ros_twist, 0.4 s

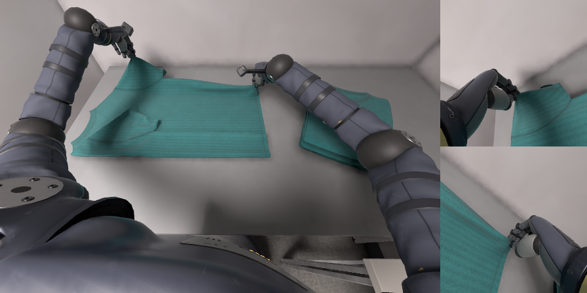R 709 47 56, 22 7 -97, 93 30 23, 0, tips 17 48 120, 23 60 126, 4 56 124, -12 55 122, -28 57 109. L 639 548 134, 24 8 -97, -92 -31 -25, 0, tips 14 -50 120, 22 -55 126, 4 -51 124, -13 -47 122, -27 -49 109. Base. Head 17 57. Camera 117 21 491, 52 16 -84, 29 -96 0

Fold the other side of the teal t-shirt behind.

right_twist: {linear: {x: -0.034, y: -0.011, z: 0.020}, angular: {x: 0.05, y: -0.17, z: -0.02}}
right_gripper: {position: 0.000}
right_thumb: {thumb_x: 0.002, thumb_y: 0.003, thumb_z: -0.001}
right_index: {index_x: -0.001, index_y: -0.002, index_z: -0.001}
right_middle: {middle_x: 0.001, middle_y: -0.003, middle_z: -0.002}
right_ring: {ring_x: 0.000, ring_y: -0.003, ring_z: 0.000}
right_little: {little_x: 0.002, little_y: -0.006, little_z: 0.000}
left_twist: {linear: {x: -0.104, y: -0.028, z: 0.054}, angular: {x: 0.04, y: -0.15, z: -0.01}}
left_gripper: {position: 0.000}
left_thumb: {thumb_x: 0.000, thumb_y: 0.000, thumb_z: 0.000}
left_index: {index_x: 0.000, index_y: 0.000, index_z: 0.000}
left_middle: {middle_x: 0.000, middle_y: 0.000, middle_z: 0.000}
left_ring: {ring_x: 0.000, ring_y: 0.000, ring_z: 0.000}
left_little: {little_x: 0.000, little_y: 0.000, little_z: 0.000}
cmd_vel: {linear: {x: 0.000, y: 0.000}, angular: {z: 0.000}}
head: {pan: 0.00, tilt: 0.00}
